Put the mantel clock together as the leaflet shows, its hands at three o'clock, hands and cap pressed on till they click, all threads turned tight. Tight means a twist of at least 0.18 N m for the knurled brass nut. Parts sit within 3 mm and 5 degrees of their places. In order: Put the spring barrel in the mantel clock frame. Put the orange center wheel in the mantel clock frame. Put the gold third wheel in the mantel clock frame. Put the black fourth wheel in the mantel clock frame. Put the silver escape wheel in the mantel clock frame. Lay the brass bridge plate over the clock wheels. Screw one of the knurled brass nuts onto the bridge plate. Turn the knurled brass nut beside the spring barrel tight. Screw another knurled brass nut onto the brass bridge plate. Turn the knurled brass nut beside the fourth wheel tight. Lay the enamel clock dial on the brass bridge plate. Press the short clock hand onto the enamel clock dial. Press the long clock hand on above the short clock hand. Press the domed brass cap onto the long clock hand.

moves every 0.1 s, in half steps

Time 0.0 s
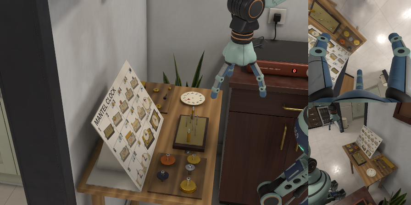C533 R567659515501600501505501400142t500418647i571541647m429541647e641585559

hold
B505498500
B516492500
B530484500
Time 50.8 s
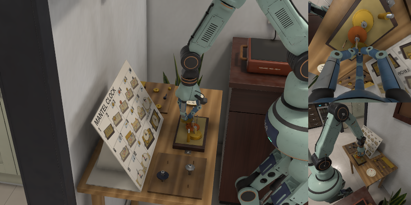C533 R540733582500600500400500492007t500489646i510505646m491506646e588597581

R500510500
R500510500
R500510500
R500510500
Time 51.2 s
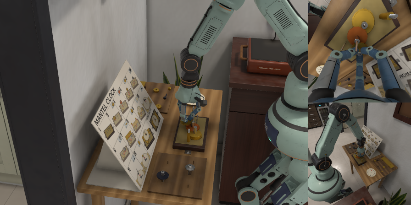C533 R540736582500600500400500492007t500489646i510505646m491506646e586599581

R500508500
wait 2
Rt500508496i491495495m509494495
R500498500t500503499i497498499m503498499
Rt500499500i501501500m499501500
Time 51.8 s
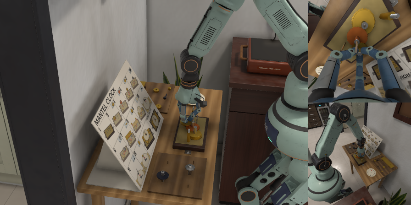C533 R540736582500600500400500492007t500488646i510506647m490506646e586599581

R500496500t500497500i503502500m497502500
R500486500t500497499
R500470500t500498500
R500442500i502501500
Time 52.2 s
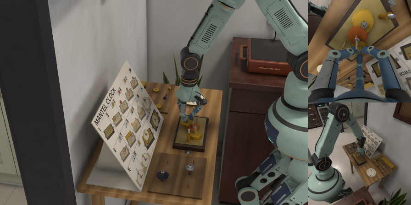C533 R540733582500600500400500492014t500485646i513507647m488507646e588597581

R498424494t500495500i504503500m496502500
R487440464m496502500
R477468430500496500500t500496500i503502500m496502500
R467492410500494500500
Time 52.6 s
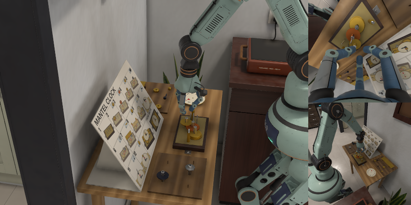C533 R538721575500600501400500491022t500480646i517510646m484509646e595593579

R465504404499494498500
R466508402497494500500
R465508401498494501500
R466508402498494501500
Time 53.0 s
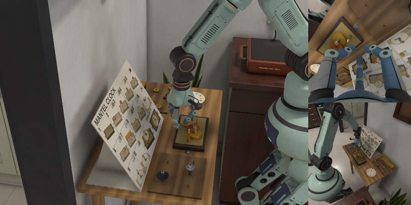C533 R530722554500600501401500487024t500480646i517510647m483510646e589597570

R466508402497494500500
R466508402497494500500
R465508401498494501500
R466508402498494501500
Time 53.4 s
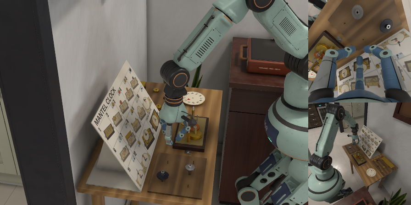C533 R522723532500600500402500482024t500480646i517510647m483510646e583605560

R467510404
R468516411500496500500
R473524426500494500500
R485528455
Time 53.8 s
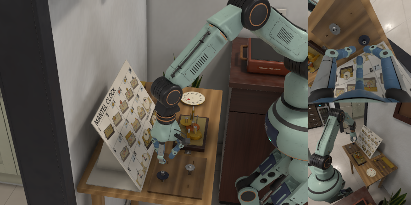C533 R516727513501600501402501479024t500480646i517510647m483510646e577615549

R494528481498498501500
R499518496
hold
hold
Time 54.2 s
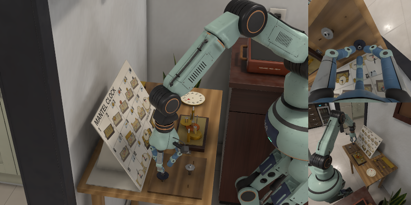C533 R515731511500600500402500478024t500480646i517510647m483510646e576618548

hold
R500510503
R500520503
R498528501
